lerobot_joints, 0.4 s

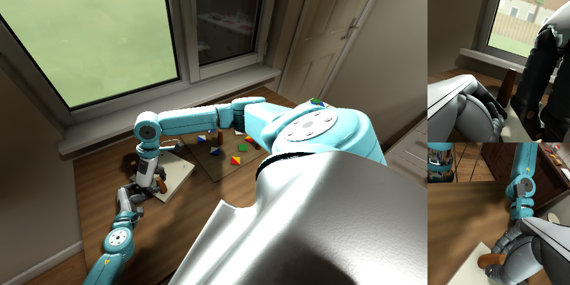R joints 54 49 -61 103 77 -77 -46, 420 -220 864, 0 -29 -96, -2 96 -29, 18, tips 15 30 124, 21 63 125, 4 64 125. L joints 38 -6 -70 53 -67 -13 166, 497 -199 811, 12 -88 -46, -99 -5 -16, 0, tips 21 -44 80, 17 -51 125, 6 -43 74. Torso joints 327. Base. Head -57 47. Camera 103 -67 1383, 37 -58 -73, -84 -54 0
{"right_j1.pos": 53.8, "right_j2.pos": 48.6, "right_j3.pos": -61.0, "right_j4.pos": 103.0, "right_j5.pos": 77.4, "right_j6.pos": -76.9, "right_j7.pos": -45.6, "right_grip.pos": 19, "right_thumb_x.pos": 14.6, "right_thumb_y.pos": 30.1, "right_thumb_z.pos": 124.0, "right_index_x.pos": 21.0, "right_index_y.pos": 62.9, "right_index_z.pos": 124.8, "right_middle_x.pos": 3.9, "right_middle_y.pos": 64.1, "right_middle_z.pos": 124.8, "left_j1.pos": 38.0, "left_j2.pos": -5.6, "left_j3.pos": -70.1, "left_j4.pos": 53.2, "left_j5.pos": -67.3, "left_j6.pos": -13.4, "left_j7.pos": 165.7, "left_grip.pos": 0, "left_thumb_x.pos": 20.9, "left_thumb_y.pos": -44.2, "left_thumb_z.pos": 80.4, "left_index_x.pos": 16.7, "left_index_y.pos": -51.0, "left_index_z.pos": 124.8, "left_middle_x.pos": 6.2, "left_middle_y.pos": -43.3, "left_middle_z.pos": 74.3, "t1.pos": 326.8, "forward.pos": 0.0, "left.pos": 0.0, "turn_left.pos": 0.0, "pan.pos": -57.5, "tilt.pos": 46.6}

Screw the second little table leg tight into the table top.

{"right_j1.pos": 46.8, "right_j2.pos": 51.2, "right_j3.pos": -56.6, "right_j4.pos": 112.4, "right_j5.pos": 56.4, "right_j6.pos": -73.7, "right_j7.pos": 12.8, "right_grip.pos": 4, "right_thumb_x.pos": 17.7, "right_thumb_y.pos": 46.9, "right_thumb_z.pos": 119.0, "right_index_x.pos": 20.2, "right_index_y.pos": 54.6, "right_index_z.pos": 122.3, "right_middle_x.pos": 4.7, "right_middle_y.pos": 58.9, "right_middle_z.pos": 122.8, "left_j1.pos": 37.9, "left_j2.pos": -5.8, "left_j3.pos": -70.1, "left_j4.pos": 51.8, "left_j5.pos": -67.6, "left_j6.pos": -13.3, "left_j7.pos": 165.7, "left_grip.pos": 0, "left_thumb_x.pos": 21.5, "left_thumb_y.pos": -44.7, "left_thumb_z.pos": 80.7, "left_index_x.pos": 14.8, "left_index_y.pos": -49.5, "left_index_z.pos": 124.5, "left_middle_x.pos": 6.2, "left_middle_y.pos": -43.3, "left_middle_z.pos": 74.2, "t1.pos": 326.4, "forward.pos": -0.1, "left.pos": -0.1, "turn_left.pos": 0.0, "pan.pos": -57.5, "tilt.pos": 46.6}
